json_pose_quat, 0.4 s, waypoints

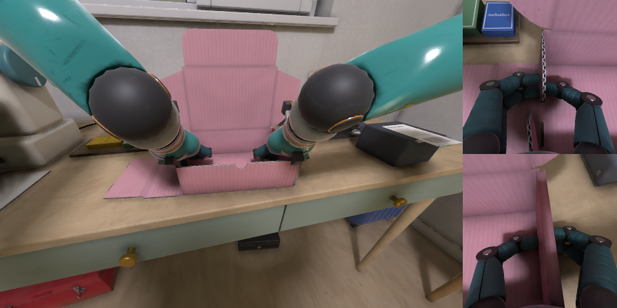R 529 -112 773, 65 1 -76, 6 -100 3, 10, tips 0 -10 126, 12 17 130, -12 17 130. L 517 108 778, 69 3 -72, 6 -100 2, 0, tips 0 10 128, 12 -6 130, -12 -6 132. Base. Head 0 31. Camera 191 1 989, 85 0 -52, 0 -100 0
{"right": {"position": [0.529, -0.112, 0.773], "rotation": [0.005, 0.937, 0.032, 0.349], "gripper": 0.010, "thumb": [0.000, -0.010, 0.126], "index": [0.012, 0.017, 0.130], "middle": [-0.012, 0.017, 0.130]}, "left": {"position": [0.517, 0.108, 0.778], "rotation": [0.003, -0.927, -0.034, -0.373], "gripper": 0.000, "thumb": [0.000, 0.010, 0.128], "index": [0.012, -0.006, 0.130], "middle": [-0.012, -0.006, 0.132]}, "base": [0.000, 0.000, 0.000], "head": [0.002, 0.548]}

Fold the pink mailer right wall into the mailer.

{"right": {"position": [0.529, -0.112, 0.775], "rotation": [-0.008, 0.931, 0.036, 0.363], "gripper": 0.000, "thumb": [0.000, 0.000, 0.120], "index": [0.012, 0.001, 0.123], "middle": [-0.012, 0.001, 0.123]}, "left": {"position": [0.517, 0.108, 0.774], "rotation": [0.005, -0.928, -0.032, -0.372], "gripper": 0.001, "thumb": [0.000, 0.006, 0.126], "index": [0.012, 0.002, 0.125], "middle": [-0.012, -0.004, 0.131]}, "base": [0.000, -0.001, 0.000]}
